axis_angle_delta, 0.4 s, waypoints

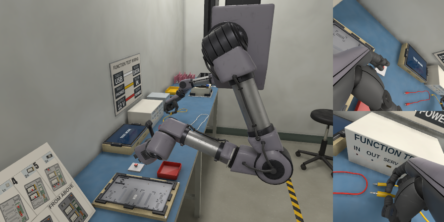R 401 -518 854, -6 29 -96, 99 -9 -8, 0, tips 15 36 108, 21 54 109, 5 45 64, -12 42 57, -28 40 52. L 311 121 985, 4 -97 -23, -81 -17 57, 96, tips 15 12 123, 26 -105 124, 5 -106 125, -16 -106 122, -40 -102 103. Base. Camera 3 915 1440, 27 -90 -35, -96 -28 -3

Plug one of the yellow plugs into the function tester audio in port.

right position: -0.2 1.8 0.2; rotation: -0.01 -0.02 -1.00 16.8; thumb: 0.1 0.8 -0.3; index: -0.1 -0.7 -0.4; middle: 0.0 0.0 0.0; ring: 0.0 0.0 -0.1; little: 0.0 -0.1 0.0
left position: 0.0 0.0 0.0; rotation: 0.85 0.02 -0.53 0.2; thumb: 0.0 0.0 0.0
base: 0.0 0.0 0.0
